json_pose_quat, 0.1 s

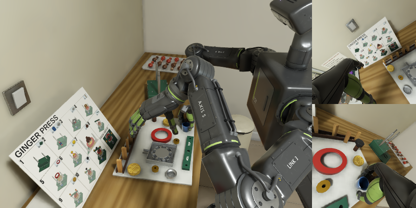R 341 -182 42, 1 1 -100, 59 -81 0, 45, tips 15 18 124, 24 78 126, 6 78 125, -10 40 66, -22 39 59. L 449 196 307, 0 0 -100, -100 0 0, 96, tips 15 12 123, 21 -106 124, 4 -106 125, -13 -107 122, -28 -104 102. Base. Camera 385 726 736, 9 -84 -54, -99 -11 -1
{"right": {"position": [0.341, -0.182, 0.042], "rotation": [0.003, -0.951, -0.310, -0.004], "gripper": 0.045, "thumb": [0.015, 0.018, 0.124], "index": [0.024, 0.078, 0.126], "middle": [0.006, 0.078, 0.125], "ring": [-0.010, 0.040, 0.066], "little": [-0.022, 0.039, 0.059]}, "left": {"position": [0.449, 0.196, 0.307], "rotation": [0.001, 0.707, -0.707, -0.001], "gripper": 0.096, "thumb": [0.015, 0.012, 0.123], "index": [0.021, -0.106, 0.124], "middle": [0.004, -0.106, 0.125], "ring": [-0.013, -0.107, 0.122], "little": [-0.028, -0.104, 0.102]}, "base": [0.000, 0.000, 0.000]}

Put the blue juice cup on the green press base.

{"right": {"position": [0.342, -0.182, 0.042], "gripper": 0.036, "thumb": [0.015, 0.022, 0.124], "index": [0.024, 0.072, 0.125], "middle": [0.006, 0.072, 0.125], "little": [-0.021, 0.039, 0.060]}}
